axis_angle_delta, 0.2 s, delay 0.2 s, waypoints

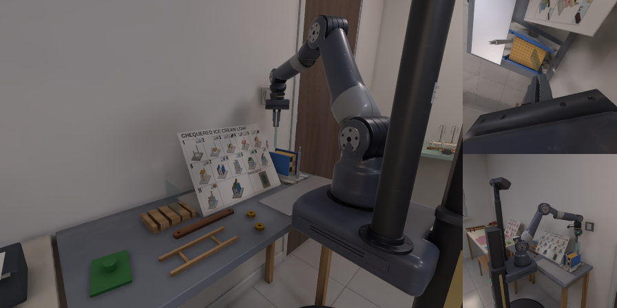R 555 -186 256, -1 1 -100, 68 74 0, 5. Base. Camera -186 622 385, 78 -57 -25, -59 -81 0

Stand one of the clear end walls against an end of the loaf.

position: 0.1 0.1 -1.6; gripper: 0.0
base: 0.0 0.0 0.0
